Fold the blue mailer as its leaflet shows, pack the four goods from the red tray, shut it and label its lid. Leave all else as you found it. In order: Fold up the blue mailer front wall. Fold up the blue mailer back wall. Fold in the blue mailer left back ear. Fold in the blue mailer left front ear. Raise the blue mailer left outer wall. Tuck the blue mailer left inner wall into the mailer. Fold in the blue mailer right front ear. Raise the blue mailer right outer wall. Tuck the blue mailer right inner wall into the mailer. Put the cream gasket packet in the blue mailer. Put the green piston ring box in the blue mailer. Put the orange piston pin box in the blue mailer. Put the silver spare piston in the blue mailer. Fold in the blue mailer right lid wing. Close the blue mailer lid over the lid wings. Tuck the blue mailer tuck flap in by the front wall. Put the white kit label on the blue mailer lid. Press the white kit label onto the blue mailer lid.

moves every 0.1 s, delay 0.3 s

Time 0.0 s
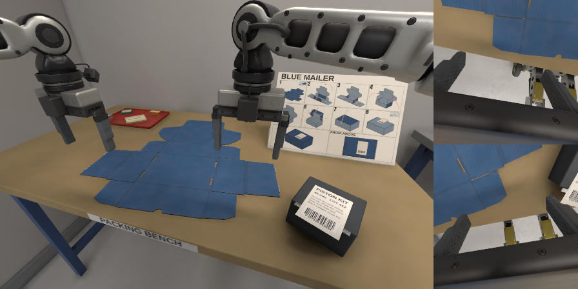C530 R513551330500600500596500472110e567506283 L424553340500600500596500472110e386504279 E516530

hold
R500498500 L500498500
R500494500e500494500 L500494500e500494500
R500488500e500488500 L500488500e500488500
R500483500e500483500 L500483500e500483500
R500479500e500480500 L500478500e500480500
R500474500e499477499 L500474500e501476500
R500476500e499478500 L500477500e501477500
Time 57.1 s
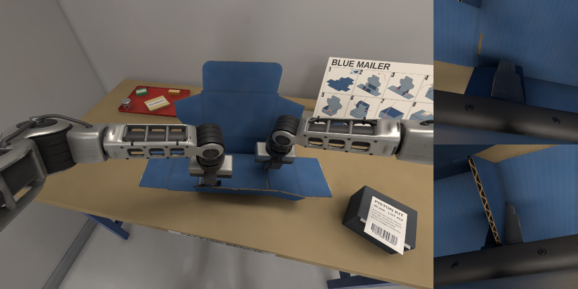C548 R542630338501599516600500494003e597550293 L495624322501599511600500494000e425558302 E500549

L492457508499500500506e490476505
L482462506499500500507
L468478505498500500500
L457494505498500499507
L452501506497500499500
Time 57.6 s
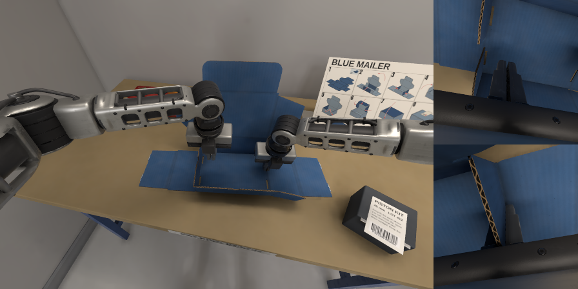C548 R542630338501599516600500494003e597549293 L493604332501599510600499494003e425548305 E500549

L452504506497500499516
L453509506497500499500
L455515507497500499524e470499480
L458521508497500499500
L460527508498500499523
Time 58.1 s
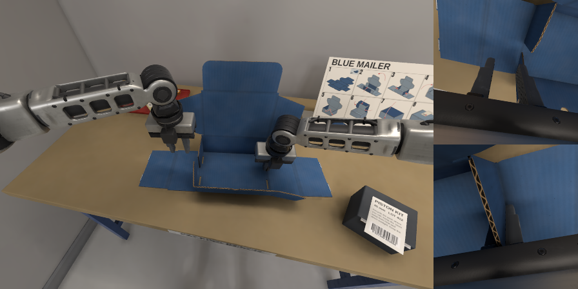C548 R542630338501599516600500494003e597549293 L469601334503600507600497494032e406545298 E500549

L462532507498500499500
L467533507498500499500
L479535505498500499500
L491535503498500500500
L498528502498500500500
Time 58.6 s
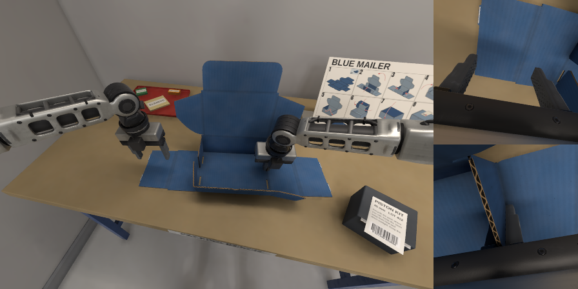C548 R542630338501599516600500494003e597549293 L446614337506600502600494494080e393547287 E500549

L500519502
L501510502
hold
hold
L500501502
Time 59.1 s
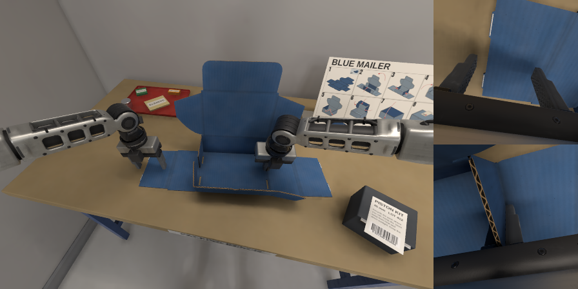C548 R542630338501599516600500494003e597549293 L442628338507600499600493494080e394553286 E500549

L501502502
L504505502
L509509502
L510507501
L510504501e505499505
L512503501
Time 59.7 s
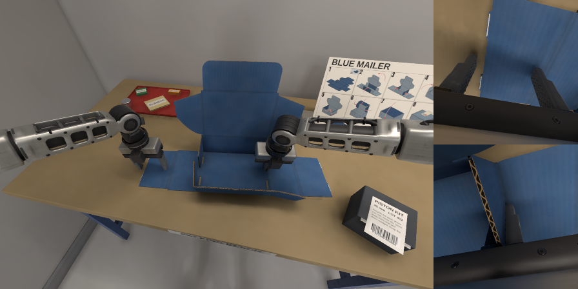C548 R542630338501599516600500494003e597549293 L444629338507600500600493494080e394554286 E500549

L513501500
L511499500
L511496500
L511493501
L512491501
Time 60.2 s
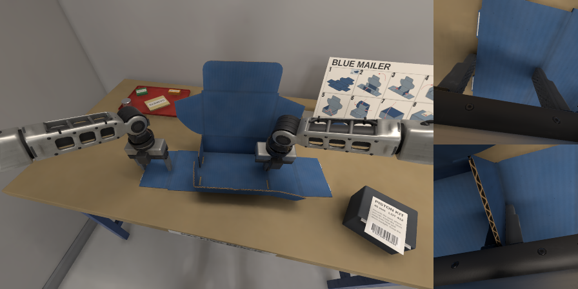C548 R542630338501599516600500494003e598549293 L446630338504600500600496495082e397554288 E500549

L513488501
L515485501
L518482501
L521480501
L526480500
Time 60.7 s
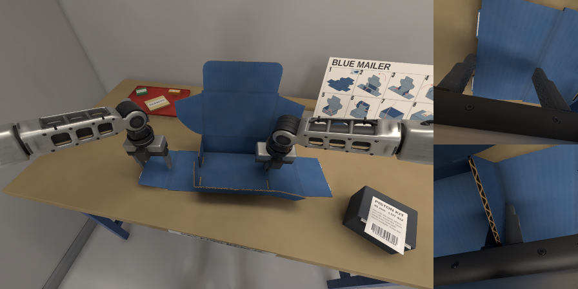C548 R542630338501599516600500494003e598549293 L447625338504600500600496495082e397553288 E500549

L525483500
L507496501
L486512502
L478528503499500494500
L481536503500500494500
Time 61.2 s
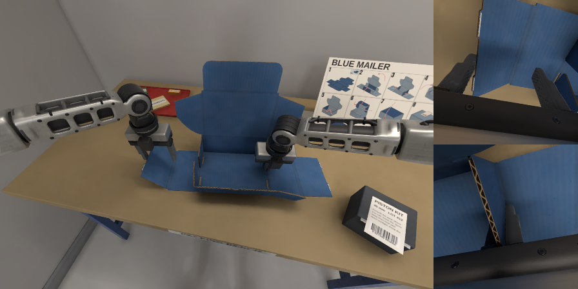C548 R542630338501599516600500494003e597550293 L453614338503600500600497495081e398549291 E500549

L490532502500500496500e497509493
R500517500 L499521502500500497500
R501517500 L508510502
L512503501
L509496501
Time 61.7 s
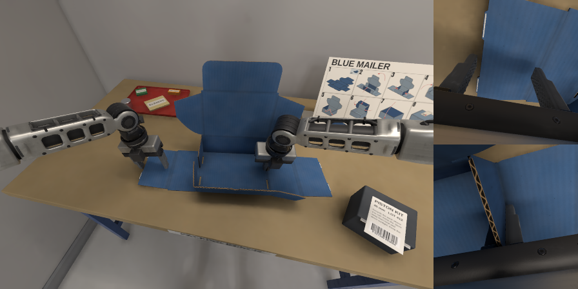C548 R542630338501599516600500494003e597550293 L445628338511599500599489494080e394553286 E500549

L508489501
L509484500
L511482500
L513481500499500498500
L516479500499500497491
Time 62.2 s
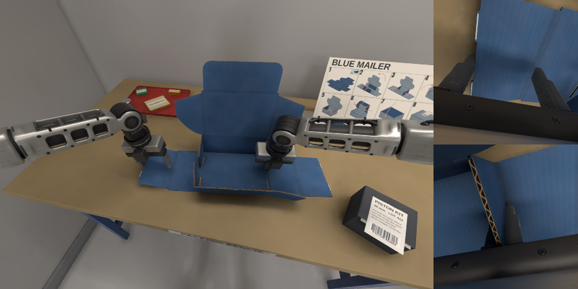C548 R542630338501599516600500494003e598550293 L447626338511599500599489494081e395553287 E500549

L518481500
L520485500499500498484
L519490501499500499500
L518496501499500500484
L516503501500500503500e511498510
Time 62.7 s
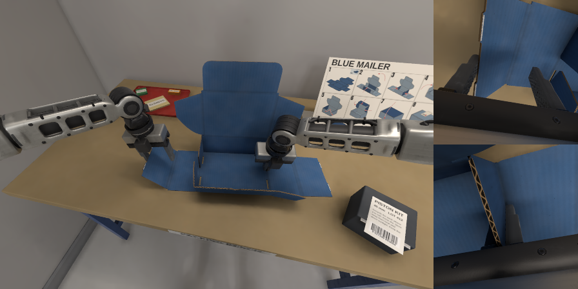C548 R542630338501599516600500494003e597550293 L454615337513599500599487495059e395550288 E500549

L514510500500500505483
L508519497500500506500
L501527495500500506491
L496522497500500506500
L493511500500500505500
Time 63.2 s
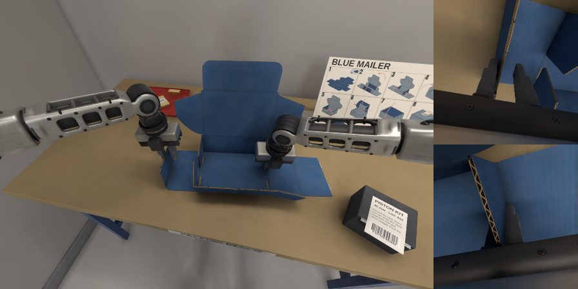C548 R542629338501599516600500494003e597549293 L462615337508600500600492495024e400549293 E500549

hold
L499502502
L500502502499500500485
hold
hold
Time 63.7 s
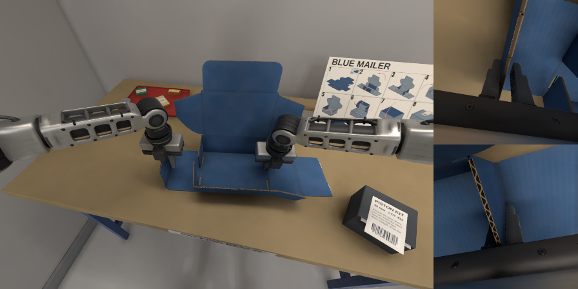C548 R542629338501599516600500494003e597549293 L460621335500600500600500495015e403552294 E500549

R500517500
hold
hold
L505494502500500500500
L507487502500500503500
L509482501500500504500
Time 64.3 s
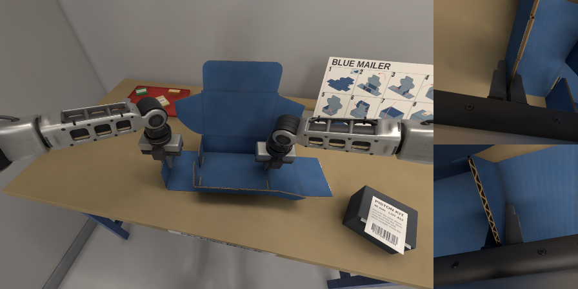C548 R542629338501599516600500494003e597549293 L459621335499600500600501495002e403552294 E500549

L512480501500500505500
L515478501500500505500
L519477501500501506500
L524477501500501507500
L528479501500500507500
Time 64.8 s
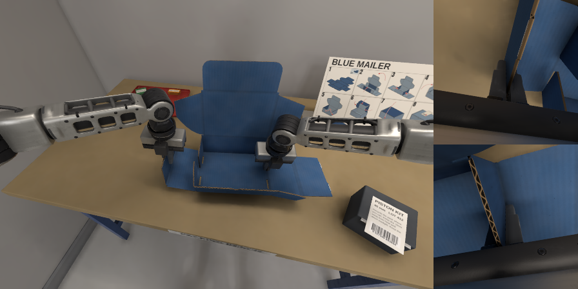C548 R542629338501599516600500494003e598549293 L461614335490600501599510495002e406549297 E500549

L532482500500500507500e536487516
L535487500500500508500
L536492500500500508500e544487512
L533497500500500506500e540489508
L521501501500500503500e523494503
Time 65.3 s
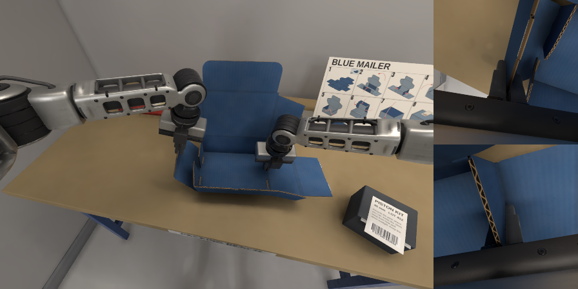C548 R542629338501599516600500494003e597549293 L472601334473596501596527495002e421542305 E500549

L508503502500500500522
L501501502
L498496502500501498500e492490500
L486484500498505494500e475481499
L472476497496510491500e454479494
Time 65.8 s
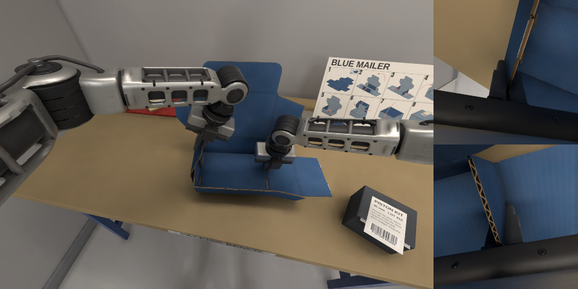C548 R542630338501599516600500494003e597550293 L484598333462593502592538495014e438538309 E500549

L463477493495512489500
L462482490495513489500
L460492490496513490500
L459501491496514491496
L459511492496514492500
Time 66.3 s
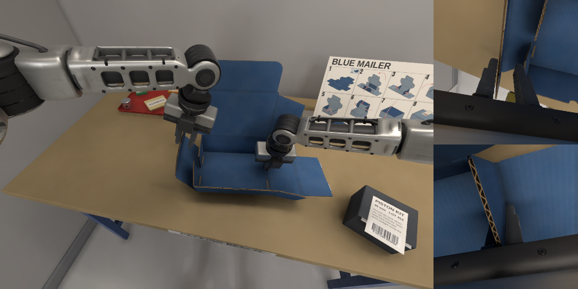C548 R542629338501599516600500494003e597549293 L474588331474597502595526482024e420530306 E500549

L460519493497514492496
L465527494498514492500
L472533494498515492500e472510470
L482538495499516495500e485511481
L493539496500516499511e496512493
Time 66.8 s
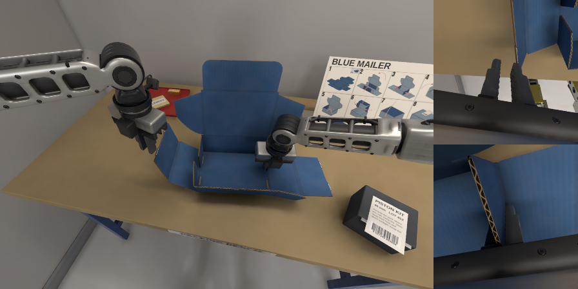C548 R542629338501599516600500494003e597549293 L451590325492600501589507456016e393532290 E500549

L510534495500517500500
L522524495500516500500
L517513497499510501500
hold
L501501502500500500500
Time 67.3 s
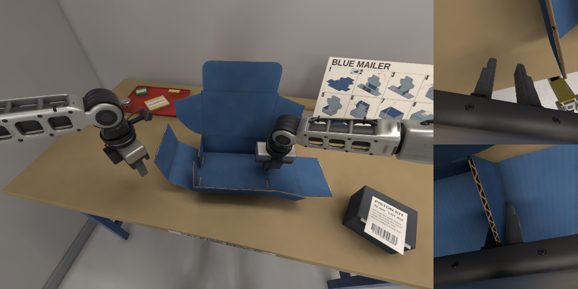C548 R542630338501599516600500494003e597549293 L445609321500600500572500431027e386539282 E500549

L500501502
hold
hold
hold
L520501497501506500522
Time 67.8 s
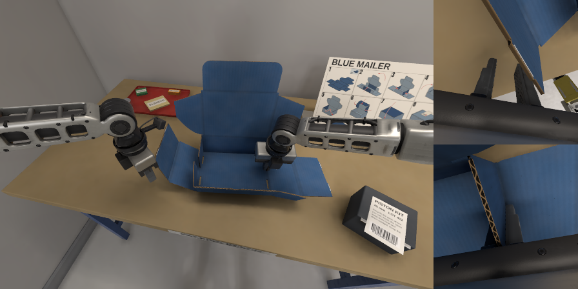C548 R542630338501599516600500494003e597549293 L449612320500600500566500425027e389541285 E500549

L539501493502513500540
L545497492504515500533
L542493492506515501522
L538490494508514501500e523497519
L533490497508514501509e523495517
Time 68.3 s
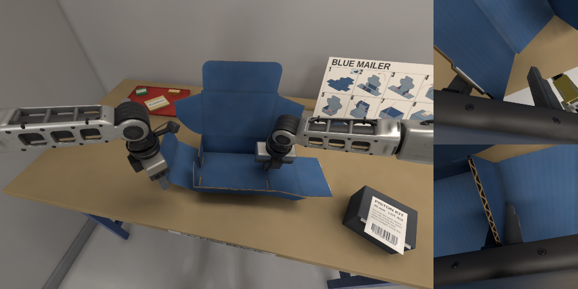C548 R542630338501599516600500494003e597549293 L460612317500600503556502417072e393542289 E500549

L529494499509514501500e521497514
L525497503510514501500
L519499508510514502500
L516500512510514503492
L513501513510513503500
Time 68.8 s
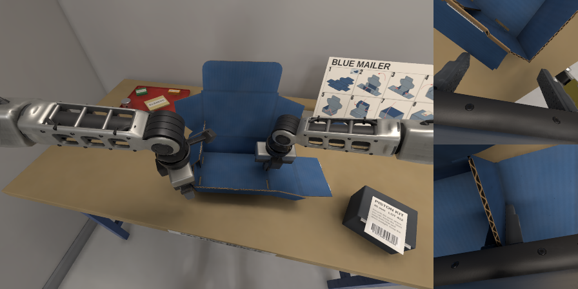C548 R542629338501599516600500494003e597549293 L478607314501598520532519407099e406541299 E500549

L510503513509513504483
L510503512507512504500
L511504509504510504487
L513505507501508503500
L515506505498505502495
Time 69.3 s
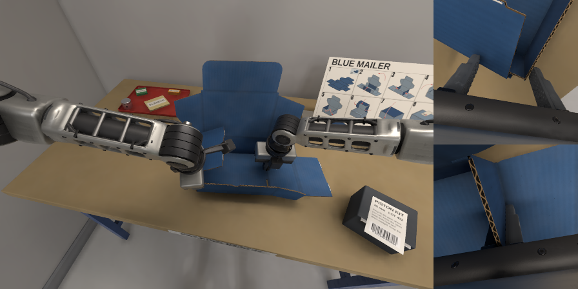C548 R542629338501599516600500494003e597549293 L485606319502592538506538408073e414541303 E500549

L516506503495503501500
L516506502493501500497
L512510502490500500500
L509514503487500500494
L505519503484500500500
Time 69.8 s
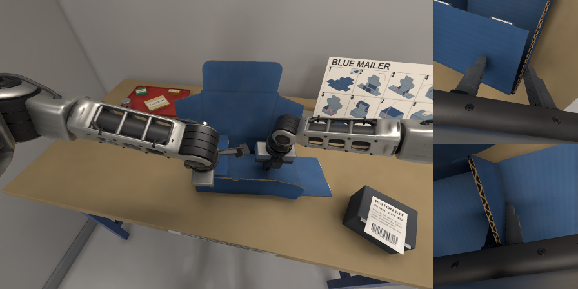C548 R542629338501599516600500494003e597549293 L493608321502593536495536407053e421541305 E500549

L503523503483500500500
L500524503484500501500
L497523502485500501500
L493521502491500500500e500508498
L488520503497499500500
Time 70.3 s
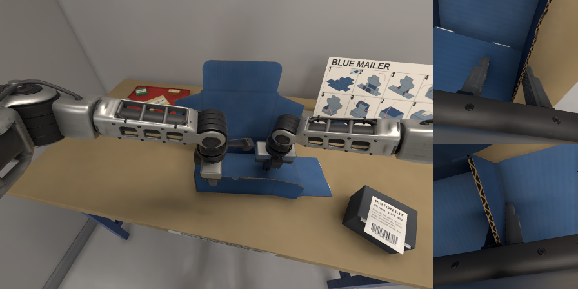C548 R542629338501599516600500494003e597549293 L496615321501599511494511401047e426544306 E500549

L483516504
L481512504
L480508503500496503500
L482504503499493505504
L485501502498491505500
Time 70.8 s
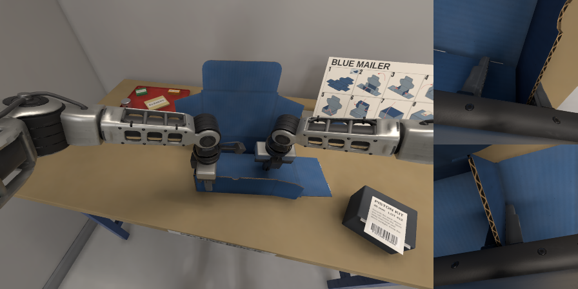C548 R541630338501599516600500494003e597550293 L492623322501600500494500400047e425549305 E500549

L489500502498490504504
L492504501498490503500
L494509501498491503500
L495513500498493502500
R503516499 L495519500
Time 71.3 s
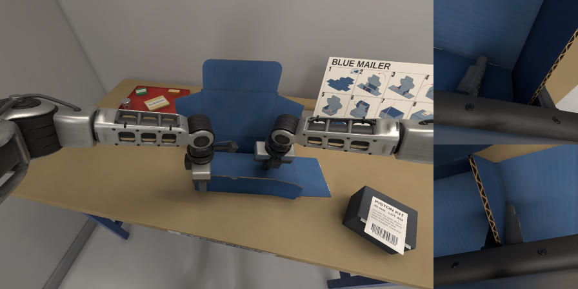C548 R541629338500599516600501494003e597550293 L488624321498600498505498400054e422549304 E500549

R503509499 L495522501
R503502499 L496522501
R503500499 L496522499
R501500500 L497521498496499501500
L496521498
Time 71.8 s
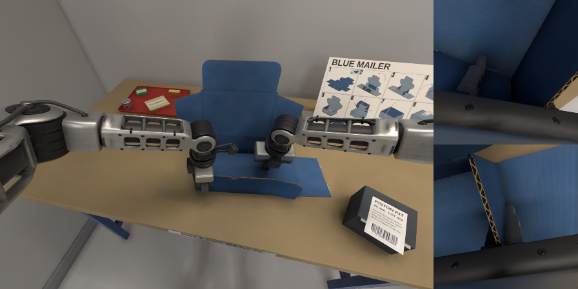C548 R541630338501599515600500493003e597550293 L488628322497600500511501401054e424552304 E500549

L495521498
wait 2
R500507501 L495512499
R500513501 L494504499e498498500
R500513501 L494496499
R501514501 L494491499
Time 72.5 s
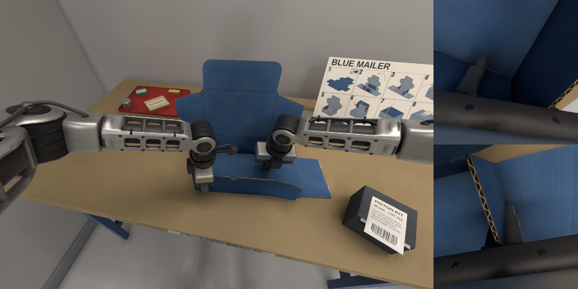C548 R542629338501599515600500494003e597549293 L488628322497600500511501401054e424552304 E500549

R500514501 L494491501
L495495501
R503514500 L496500502
L497505502
L497511502
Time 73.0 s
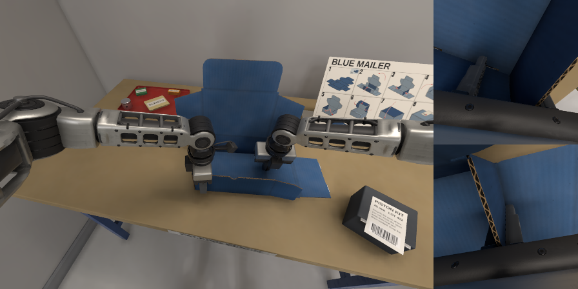C548 R541629338500599516600501494003e597550292 L487625321497600497510498401054e423550304 E500549

R503512500 L498515502
R503507500 L498517501
R503501500 L499520500
R502499500 L500521499
L500521498
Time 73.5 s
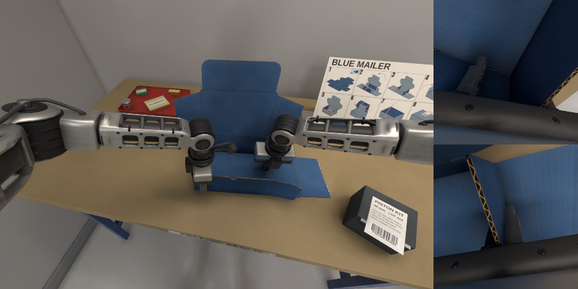C548 R541630338501599515600500494003e597550293 L487628321497600498511498401054e423551304 E500549

L498522498
L496522498
hold
hold
L501500498496499502505
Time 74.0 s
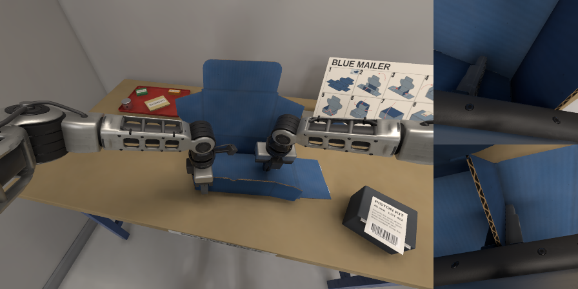C548 R542629338501599515600500494003e597550293 L488629322498600500511500401054e423552304 E500549

L506478498e504487505
R501502502 L507458499e500478506
R500504499 L502448500e495472505
R500509499 L497453504499502500500
R500513499 L494463511500505499497
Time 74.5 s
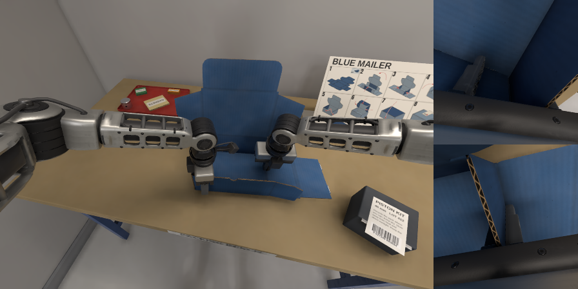C549 R542629337501599515600500494003e597549291 L489624321496600498511498401059e424549303 E500549

R500514499 L489481521501509498500
L486497528502512497500
L490509522501509498500
L496514511500505499500
L499515504
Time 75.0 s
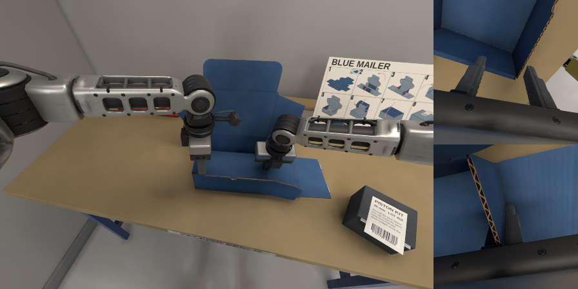C548 R542630338501599516600500494003e597550292 L487603326498600498504499400056e420538305 E500549

L500514502
L500516501
L500519501
L499519501
hold
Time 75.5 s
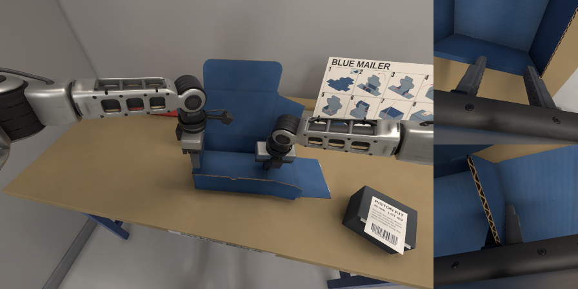C548 R542630338501599516600500494003e597550293 L484607332500600500494500400055e419540305 E500549

hold
R494500506502502500528 L499517501
R488488512504504500540 L499515501
R474481511508503500540e488493511 L499514501
R468485503509501499522
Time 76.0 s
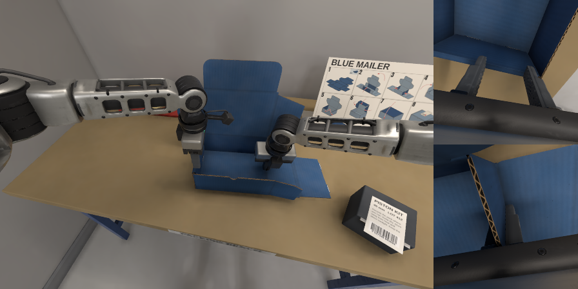C548 R542630339501599516600500494003e597550293 L484607332500600500494500400055e419541305 E500549

R470493504509500499500
R475499510509500499500
R480502517508500499500
R484502521506500499500
R488502522504500500500
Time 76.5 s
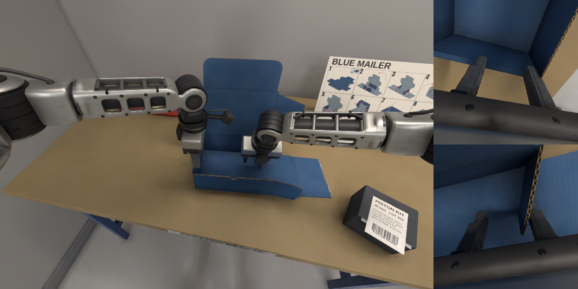C548 R530622341503596528600500490055e591549297 L484606332500600500494500400055e419540305 E500549

R491502519
R496502511
hold
hold
hold
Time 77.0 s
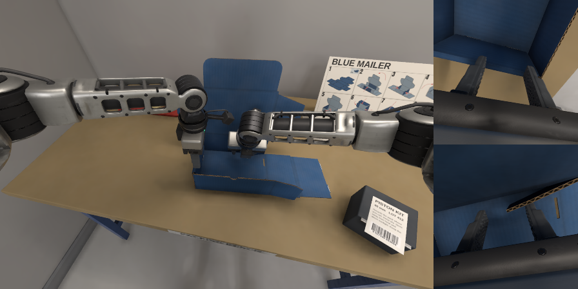C548 R521623351504593537599500490054e582551301 L484606332500600500494500400055e419540305 E500549

hold
R500498502
R500480499e505486502
R501462495499499500493
R509459489498500500500
R518466484497500500485
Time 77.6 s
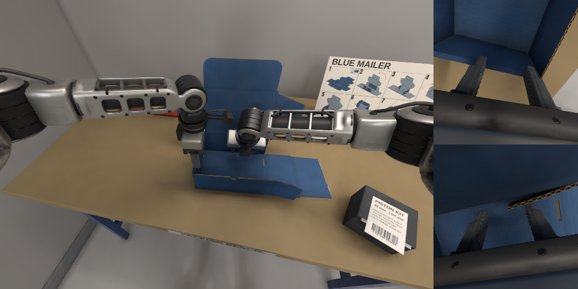C548 R521621351504593537599500490054e581551301 L484606332500600500494500400055e419540305 E500549

R530481480495500500500
R539494477493500500484
R544501475492500501500e539491473
R544502474493500501484
R543503474493500500500
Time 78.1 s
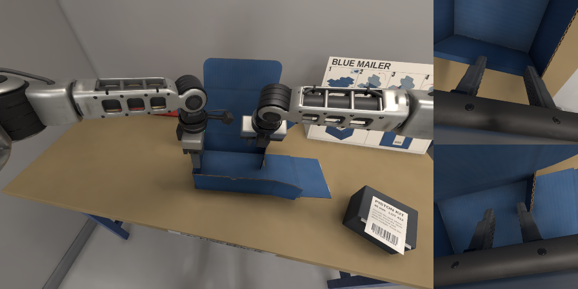C548 R531604342503594533600500490019e593541298 L484606332500600500494500400055e419540305 E500549

R542505473492500500500
R538510470492500501500
R534516467493500501500
R532520466493500500500
R528520468493500500500
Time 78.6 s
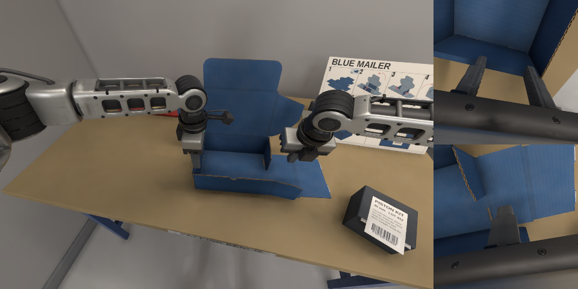C548 R555605327502598520600500491000e612538281 L484607332500600500494500400055e419540305 E500549

R517513480
R505505495
hold
R500501502
R500502499499501500500
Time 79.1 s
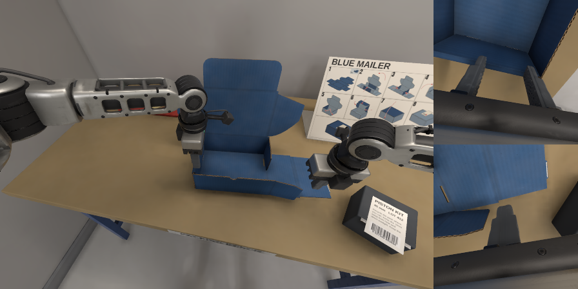C548 R568613311501599511600500491000e622538264 L484607332500600500494500400055e419540305 E500549

R496508486
R489514473
R479514475e496505507
R470512486
R463508500
